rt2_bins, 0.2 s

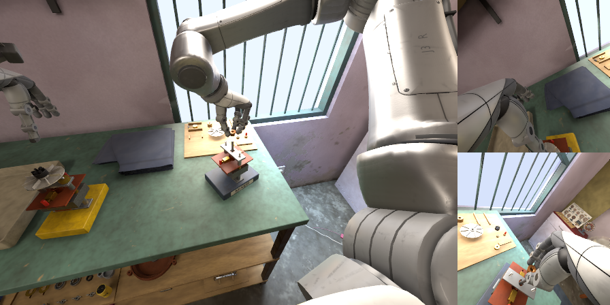R 512 -246 209, 2 -2 -100, 19 -98 2, 14, tips 16 36 134, 25 66 135, 6 66 135, -11 47 60. L 658 191 276, 0 0 -100, -100 0 0, 104, tips 9 10 133, 25 -112 135, 6 -113 135, -11 -113 131. Base. Head -27 41. Camera 130 -38 496, 67 -35 -65, -46 -89 0

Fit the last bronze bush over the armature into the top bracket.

0 122 130 125 129 128 126 255 128 128 128 128 128 128 128 128 128 128 128 128 128 128 128 128 128 128 0 128 128 128 128 128 128 128 128 128 128 128 128 128 128 128 128 128
